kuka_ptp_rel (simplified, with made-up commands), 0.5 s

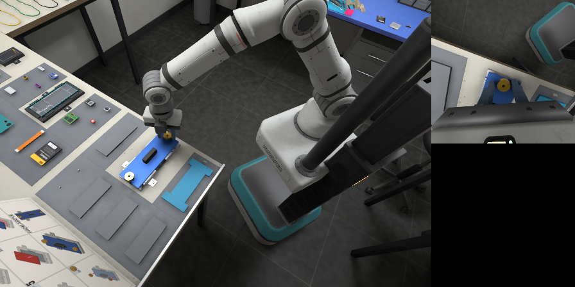R joints -74 36 90 0 54 -73, 223 562 41, 0 0 -100, -55 -83 0, 37. Torso joints 442. Base. Camera -217 654 700, 44 -30 -85, -46 -88 7

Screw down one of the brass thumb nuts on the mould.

PTP_REL {A1 -0.07, A2 0.03, A3 -0.18, A4 -0.24, A5 0.24, A6 -57.41}
